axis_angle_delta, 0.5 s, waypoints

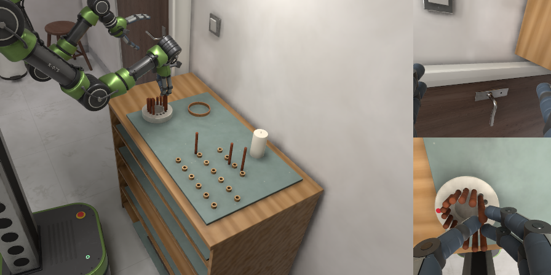R 598 52 1006, 3 -4 -100, 17 -98 5, 1, tips 0 -10 146, 12 12 148, -12 5 146. L 576 327 1161, 91 19 -38, -37 -8 -93, 126, tips 0 75 145, 12 -74 147, -12 -74 147. Base. Camera 229 -1209 1825, 33 70 -63, 93 -37 6

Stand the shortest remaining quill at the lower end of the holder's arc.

right position: 0.0 -0.1 -0.1; rotation: 0.94 0.07 -0.33 0.1; gripper: 0.0; thumb: 0.0 0.3 -0.1; index: 0.0 -0.4 -0.1; middle: 0.0 0.0 0.0
left position: 0.0 0.0 0.0
base: 0.0 0.0 0.0
